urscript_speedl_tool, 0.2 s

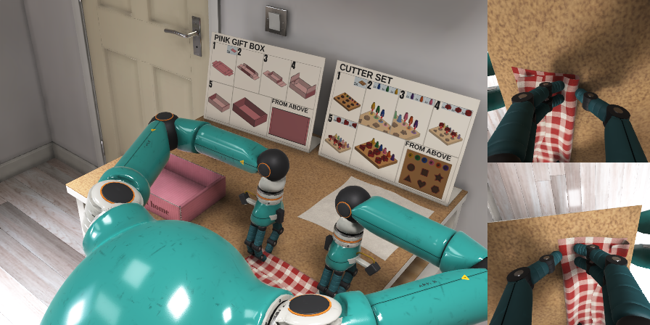R 204 878 869, -6 100 -6, -69 -9 -72, 17, tips 0 -19 146, 12 15 147, -12 16 147. L 51 878 1012, -6 100 -6, 68 9 73, 16, tips 0 19 146, 12 -14 147, -12 -14 147. Base. Camera 897, 0 53 85, 100 0 0

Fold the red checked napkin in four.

speedl(in_tool([0.000, 0.000, 0.000, 0.00, 0.00, 0.00]), a=5) # right
rq_move(241) # right
set_thumb([0.000, 0.009, 0.002]) # right
set_index([0.000, -0.015, 0.000]) # right
set_middle([0.000, -0.015, 0.000]) # right
speedl(in_tool([0.001, 0.000, -0.003, 0.00, 0.00, 0.00]), a=5) # left
rq_move(247) # left
set_thumb([0.000, -0.009, -0.001]) # left
set_index([0.000, 0.018, -0.005]) # left
set_middle([0.000, 0.018, -0.005]) # left
set_base([0.000, 0.000, 0.00])
